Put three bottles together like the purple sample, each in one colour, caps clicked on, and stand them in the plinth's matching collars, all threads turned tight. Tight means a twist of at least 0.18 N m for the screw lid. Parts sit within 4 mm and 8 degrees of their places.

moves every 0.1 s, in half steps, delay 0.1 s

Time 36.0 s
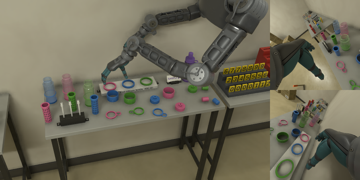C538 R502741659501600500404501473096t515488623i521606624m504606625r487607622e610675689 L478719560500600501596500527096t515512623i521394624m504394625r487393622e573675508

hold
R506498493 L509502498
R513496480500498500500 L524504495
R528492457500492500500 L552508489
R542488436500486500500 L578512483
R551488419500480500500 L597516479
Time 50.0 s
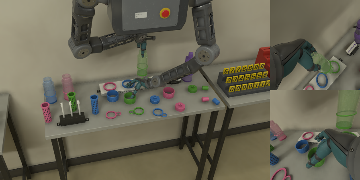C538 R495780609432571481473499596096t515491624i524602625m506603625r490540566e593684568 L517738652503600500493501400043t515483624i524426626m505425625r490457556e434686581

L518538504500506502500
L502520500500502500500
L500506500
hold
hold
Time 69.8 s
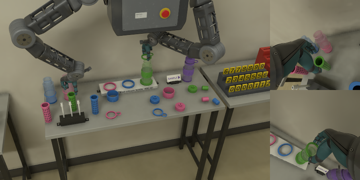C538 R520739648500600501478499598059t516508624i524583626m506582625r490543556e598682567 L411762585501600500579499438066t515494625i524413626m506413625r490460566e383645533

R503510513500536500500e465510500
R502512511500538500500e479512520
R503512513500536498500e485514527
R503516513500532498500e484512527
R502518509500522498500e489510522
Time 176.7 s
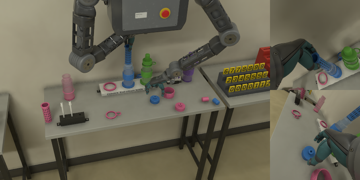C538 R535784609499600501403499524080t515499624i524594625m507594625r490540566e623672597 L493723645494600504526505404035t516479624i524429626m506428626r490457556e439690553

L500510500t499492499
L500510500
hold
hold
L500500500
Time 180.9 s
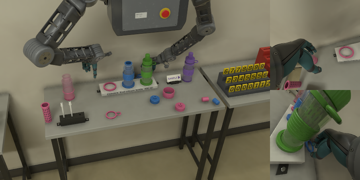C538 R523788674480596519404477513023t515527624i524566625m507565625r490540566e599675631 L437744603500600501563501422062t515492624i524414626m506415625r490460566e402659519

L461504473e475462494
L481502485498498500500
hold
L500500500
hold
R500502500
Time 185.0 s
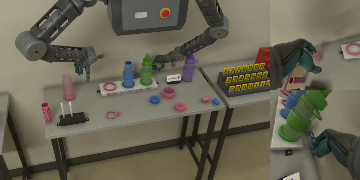C538 R545779672488596524409479537003t515536624i523553625m506554624r490543556e619671616 L430745598500600500565500424062t515492624i524414626m506415625r490460566e396651517

R555466447505484497500
R539478427505476495500
R519488418503470495500
R507494424505466495500
R496500436507464496500
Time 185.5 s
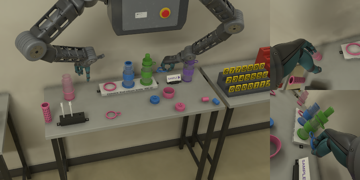C538 R554773656486596525403482517003t515536624i523553625m506554624r490543556e630662611 L430745598500600500565500424062t515492624i524414626m506415625r490460566e396651517

R490504444507464496500
R484502455507464497500
R481502457509464498500
R472502452513466497500
R457504445515470497500
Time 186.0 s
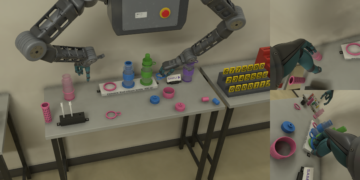C538 R550774642480594528403485482003t515536624i523553625m506554624r490543556e632659615 L430745598500600500566500424062t515492624i524414626m506415625r490460566e396651517

R442508439515482499500t499512496i500496498
R434512438512492501500
R428514436508498500500
R425516444506500499500
R424518446
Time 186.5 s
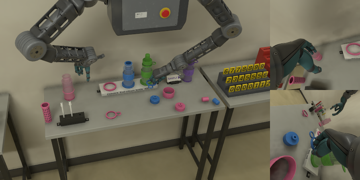C538 R533776626477590536406488469003t514536624i524553624m506554624r490543556e627667608 L430745598500600500566500424062t515492624i524414626m506415625r490460566e396651517

R427520444502500500500
R426522446504500501500
R426526446
R428532447
R435536454502500499500
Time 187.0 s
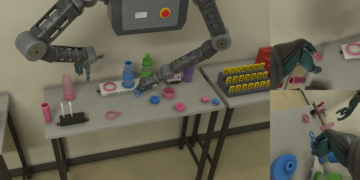C538 R513783611477589538406489469003t514536624i524553624m506554624r490543556e614679596 L430745598500600500566500424062t515492624i524414626m506415625r490460566e396651517

R453534464
R474530480500498500500
R492518492
hold
R500500500
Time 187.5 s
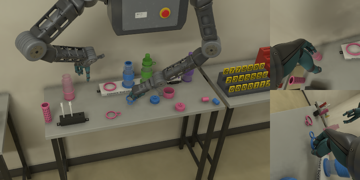C538 R504790605477589539406489468003t514536624i524553624m506554624r490543556e601685588 L430745598500600500566500424062t515492624i524414626m506415625r490460566e396651517

hold
hold
Ri499497500m500493497
R496502499498500500500
R489504502492500498500
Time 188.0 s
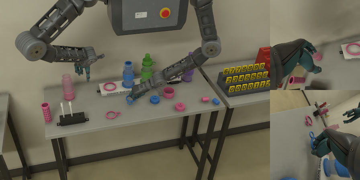C538 R504790605477589539406489468003t514536624i523554625m507554624r490543556e601685588 L430745598500600500566500424062t515492624i524414626m506415625r490460566e396651517

R477508501486500497500
R469514503480498497500
R466516498480498497500 L506504501500502500500t500512500i500488500m500488500
R473516502482498496500 L518510504500506500500
R484514498488498497500 L530518505500514500500
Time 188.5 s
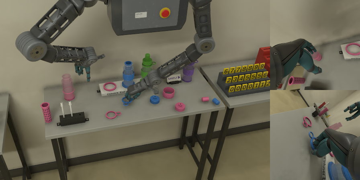C538 R497793604479594526406487469003t514536624i523554625m507554625r490543556e595687601 L431746598500600500565500424075t515498625i524407626m506408625r490460566e396651517

R493514504494498499500 L539520509502524499500
R499512498t500506498i500498499m499497498 L542522512500532498500
R498506500500502500500t500501500i500499500m500499500 L540522511500536500500
Rt500498500i500502500m500502500 L542520512500536500500
R502502500500500500500t500496500i500505500m500504500 L543520508500536498500
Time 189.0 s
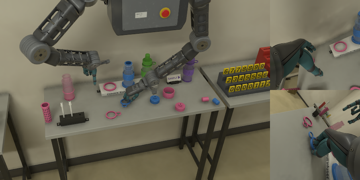C538 R495796604480595522406487469004t514535624i523554626m507555625r490543556e590687606 L441751601500600501542500409086t515504624i524403626m506403625r490460566e399656519

Rt501490500i501514500m500511500r500499502 L545520510500536498500
Rt501488500i500512500m500511500r500499505 L549522509500536498500
R502494500t502488501i500507500m500507500r500499506 L554526508500536498500
R504482501t502490501r500499506 L558528505500536500500e507526524
R504466501t501498501r500499505 L563528504500536500500
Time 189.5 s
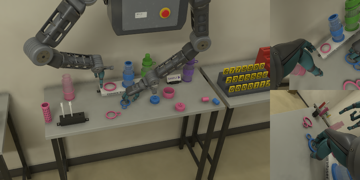C538 R496795604480596522406487469028t515523624i524567625m507567625r490542561e590687607 L455758603501600501509500400086t515504624i524403626m506403625r490460566e400661524

R502450500t500504500r500499504 L565530503500536500500
R520444503497500497500t500492500i500513500m500513500 L564530500500536498500
R550444507490502491500t499479500i500525500m500525501 L555528500500536498500
R573452513486506489500t499477500i500525500m499525500e561452563 L547526501498534500500
R584462511484508488500 L539526501498534500500
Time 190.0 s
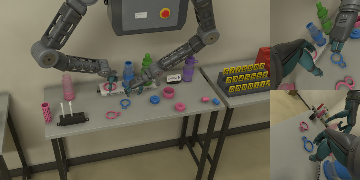C538 R503781606484597518405490471061t515509625i524585626m507585626r490540566e601681616 L472766604501600501475501403086t515504624i524403626m506403625r490460566e404668531

R588476510484508488500 L533524499500536500500
R591490513484508488500m500501500 L529522498500536500500
R589506512486508489500 L527522500500536500500
R584518511486508491500 L522522501500536500500
R564528509490508491500 L519520498498536500500
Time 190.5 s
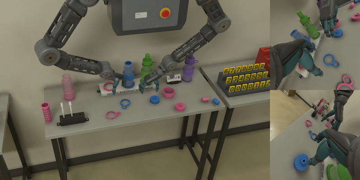C538 R528778608496600505402497479080t514499624i524594626m506594625r490540566e616669626 L480772604501600500444501417086t515504624i524403626m506403625r490460566e403672542

R533530508495504495500 L516518500498536500500
R512522501 L515520499500536500500
L515520499500536500500e491498574
L515518499500536500500e494496581
L512518501500534500500
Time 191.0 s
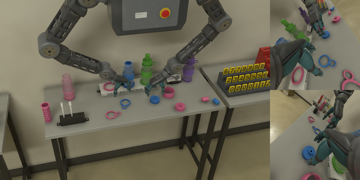C538 R535784609499600501402499482080t514499624i524594626m506594625r490540566e617667627 L485777603501600500419501441086t515504624i524403626m506403625r490460566e400673559

L513522499498534500500
L515522499498536500500
L514524501500536500500
L513526499500534500500
L511526498500528500500
